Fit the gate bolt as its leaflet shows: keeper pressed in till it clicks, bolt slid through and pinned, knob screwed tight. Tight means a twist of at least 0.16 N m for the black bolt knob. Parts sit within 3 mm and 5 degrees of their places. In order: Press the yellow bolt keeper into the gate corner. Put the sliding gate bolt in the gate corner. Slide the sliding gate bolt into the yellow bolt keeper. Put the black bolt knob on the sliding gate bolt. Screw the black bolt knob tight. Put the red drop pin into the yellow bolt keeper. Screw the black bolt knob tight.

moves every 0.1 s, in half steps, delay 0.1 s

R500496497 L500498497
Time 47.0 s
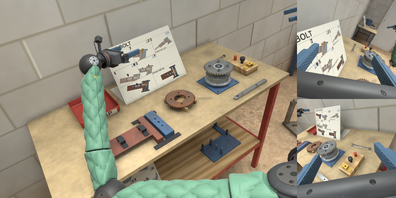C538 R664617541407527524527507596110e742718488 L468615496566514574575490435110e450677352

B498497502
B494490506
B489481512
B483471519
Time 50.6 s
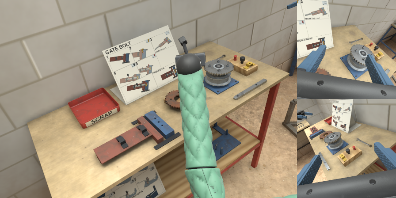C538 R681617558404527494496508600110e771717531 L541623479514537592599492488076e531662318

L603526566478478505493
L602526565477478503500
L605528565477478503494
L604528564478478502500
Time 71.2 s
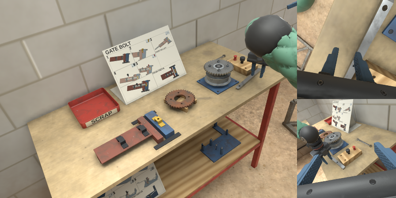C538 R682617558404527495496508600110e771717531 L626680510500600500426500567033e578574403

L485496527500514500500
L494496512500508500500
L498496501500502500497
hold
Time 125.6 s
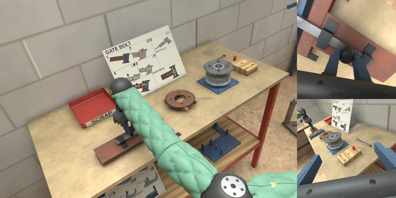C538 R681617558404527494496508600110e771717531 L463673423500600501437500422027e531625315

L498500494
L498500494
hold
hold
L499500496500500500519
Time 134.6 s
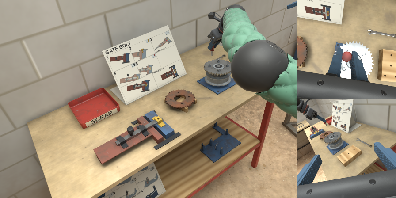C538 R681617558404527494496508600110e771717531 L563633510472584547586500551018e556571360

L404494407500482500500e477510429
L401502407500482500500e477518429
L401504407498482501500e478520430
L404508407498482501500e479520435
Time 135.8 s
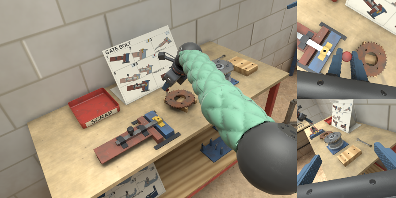C538 R681617557404527494496507600110e771717531 L500647450457584533560499580018e544585306

L458570457498492501500
L477558475
L491540489
L499520496
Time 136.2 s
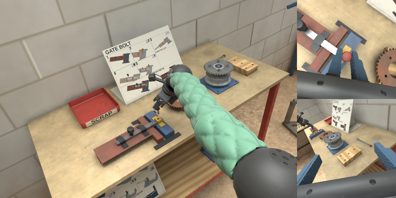C538 R681617558404527494496507600110e771717531 L492660442454584531556500583018e542591303

L499506496
hold
hold
L500504500
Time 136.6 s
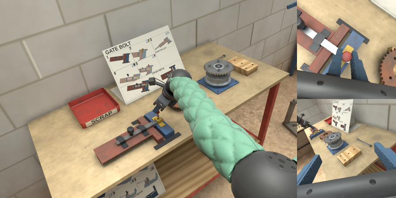C538 R681617558404527494496508600110e771717531 L492663442454583531556500583018e542592303

L498514501e495504519
L500516500
L502512499
L502512499
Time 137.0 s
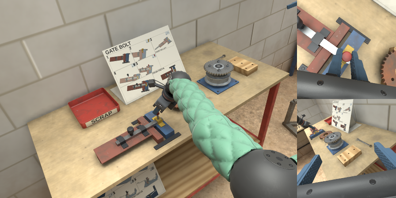C538 R681617558404527494496508600110e771717531 L491666442454584531556500583018e542592304

L500514497
L500518497
L500520497e487530510
L500520497e485538507
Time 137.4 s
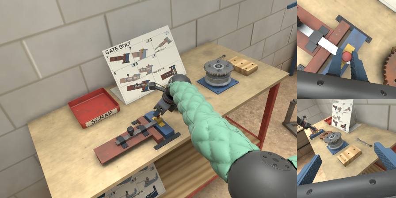C538 R681617558404527494496507600110e771717531 L491670443454583531556500583018e541594304

L500516497502500499500e486536508
L500508497
hold
hold
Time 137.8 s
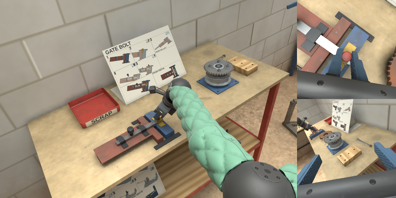C538 R681617558404527494496508600110e771717531 L491673443455584531556500583018e539600303

hold
L500500497500500500524
hold
hold
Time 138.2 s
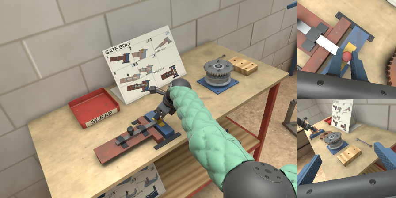C538 R681617558404527494496508600110e771717531 L492673443454583531556500583018e539600303

hold
hold
hold
L500492497
L500478497
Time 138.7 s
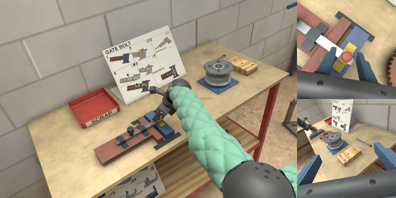C538 R681617558404527494496508600110e771717531 L491674443455584531556500583042e539600303

L500460497
L502442496
L505426496500500500507e508476504
L509408493e513466500
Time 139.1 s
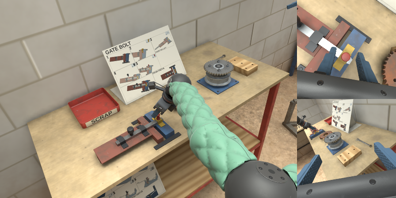C538 R681617558404527494496508600110e771717531 L491666442455584531556500583042e540598302

L519398485500500500523e515464493
L535396473e518466481
L550406463500500500513e518474471
L555440457e516484465
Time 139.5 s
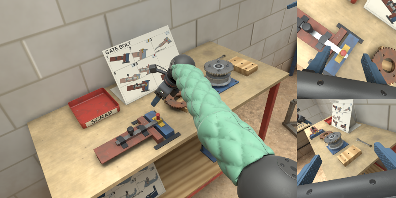C538 R681617558404527494496508600110e771717531 L496646440455583531556500583065e544590298

L555478457e511494469
L541506468
L522520483
L509518493
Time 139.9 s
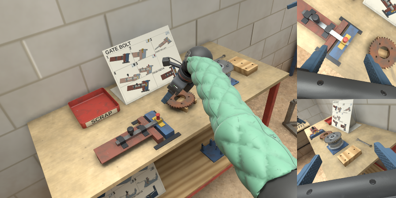C538 R682617557404527495496507600110e771717531 L507638432454583531556500583077e547588289

hold
hold
hold
hold
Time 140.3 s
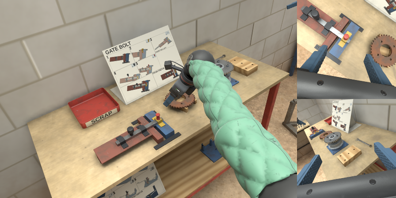C538 R681617558404527494496508600110e771717531 L508641431454583531556500583077e547588288

L482504494498500494494
L460510491493500488485
L434518488487500480500
L419524485481500476479
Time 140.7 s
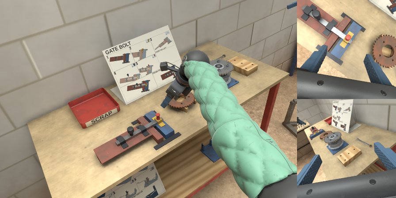C538 R681617557404527494496507600110e771717531 L502643430460587528556500583064e545590291

L404534481481500472500e478516563
L394540479478500469493
L394546479477500467500
L397556479478500469500
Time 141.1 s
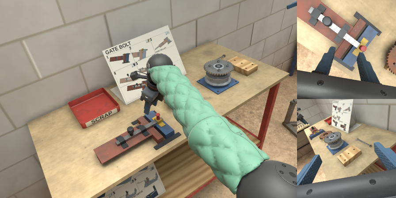C538 R681617558404527495496507600110e771717531 L481651426482597513556500583047e540595305

L418558483481502476500
L440558486486500483500
L466548489493500491500
L484536492496500498500
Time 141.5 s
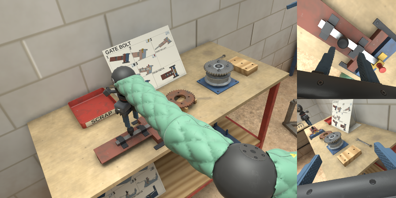C538 R681617558404527494496508600110e771717531 L465663424499600502557499582047e537601316

L496516495498500501500
hold
hold
hold
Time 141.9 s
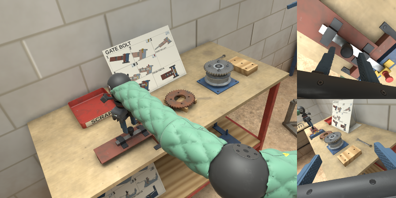C538 R681617557404527494496507600110e771717531 L463668423500600500557500582047e536604318

L499510498500500500494
L500518500500500500490e498510520
L502522499
L502516499500500500463
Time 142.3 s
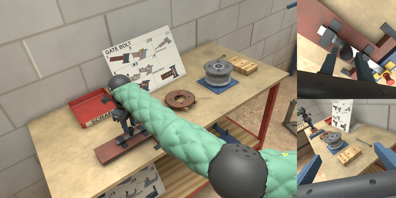C538 R681617558404527495496508600110e771717531 L463670423500600500557500582037e536605319

L500510497
hold
hold
L500506497502506499500
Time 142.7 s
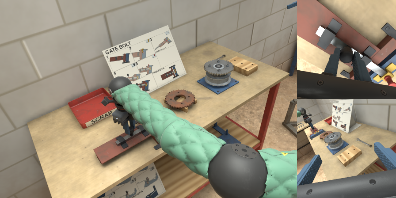C538 R682617557404527494496507600110e771717531 L463672423500600500557500582027e535605319

L502506499502544499500e486560501
L502506499500588500500e479594496
L500504497502608499500
L500504497502608499500
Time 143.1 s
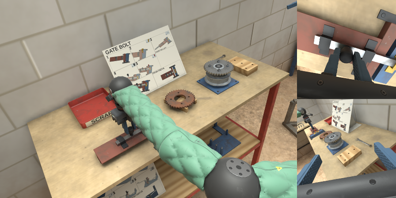C538 R681617557404527495496507600110e771717531 L463672423500600500590500544027e533616317

L502504496500610500500
L502502496500610500500
L500502497500614500500
L500502497500610500500
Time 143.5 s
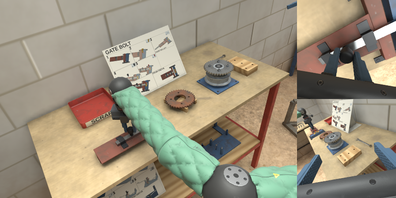C538 R681617558404527494496508600110e771717531 L463673423500600500597500474028e532619317

L500500497500610500500e498514514
L499500498500612500500
L500500497500602500500
L500500497500568500500
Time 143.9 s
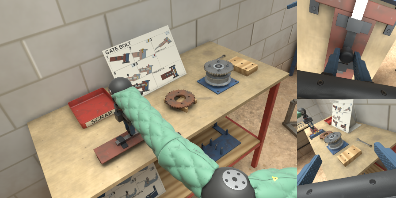C538 R681617558404527494496507600110e771717531 L463673423500600500540500409027e532622316

hold
L502500499
hold
L502500499500502500519
hold
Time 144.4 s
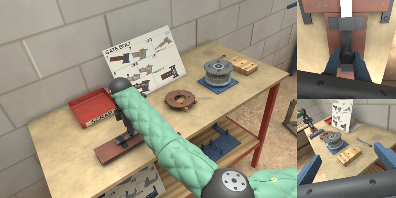C538 R681617558404527494496507600110e771717531 L463673423500600500531500405027e532622316

hold
hold
L500492497
L502478496e501490517
